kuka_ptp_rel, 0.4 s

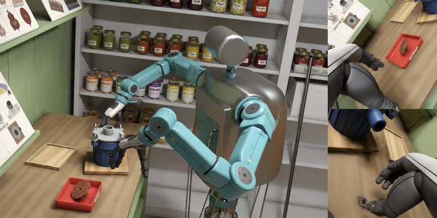R joints 103 90 -119 113 82 -33 -2, 419 -403 928, 0 0 -100, 90 43 0, 35, tips 15 22 124, 24 72 125, 6 72 125. L joints 59 49 -26 101 77 -90 -10, 513 271 1092, 0 -1 -100, -71 71 0, 95, tips 15 9 124, 21 -98 126, 4 -103 126. Torso joints 335. Base. Camera 861 1459 1760, -33 -88 -35, -94 31 9

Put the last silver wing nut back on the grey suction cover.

R: PTP_REL {A1 -1.13, A2 -0.18, A3 -0.69, A4 -0.86, A5 -0.05, A6 1.82, A7 -0.50}
R: GRIP(35.8)
L: PTP_REL {A1 0.03, A2 -0.02, A3 -0.02, A4 0.03, A5 -0.03, A6 -0.02, A7 0.05}
L: GRIP(94.9)
